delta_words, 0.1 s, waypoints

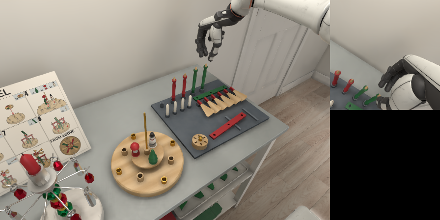R 178 422 792, 0 100 -1, -51 1 86, 22, tips 22 44 177, 34 88 178, 9 88 178, -14 57 93, -30 55 84. Base. Camera 644, 1 68 73, 100 -1 0

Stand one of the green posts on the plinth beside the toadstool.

R right 9 down 22 away 17 ccw 2 open 1t500500500i500500500m500500500r500500500l500500500 B500500500
